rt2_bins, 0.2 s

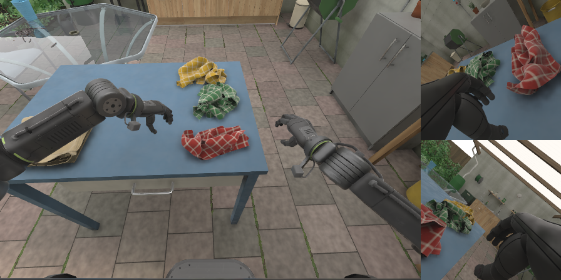R 489 -216 911, 56 17 -81, 78 23 58, 40, tips 12 13 104, 18 66 105, 3 66 105, -11 66 102, -23 68 92. L 533 158 894, 4 -3 -100, -71 70 -5, 44, tips 13 -11 104, 17 -68 105, 3 -67 105, -10 -68 102, -23 -69 92. Base. Head 0 52. Camera 128 0 1341, 61 0 -79, 0 -100 0

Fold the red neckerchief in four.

0 119 144 121 135 108 133 127 128 128 128 128 128 128 128 128 128 128 128 128 128 128 128 136 107 129 131 131 121 116 128 128 128 128 128 128 128 128 128 128 128 128 128 128 128 128 128 128 128 128
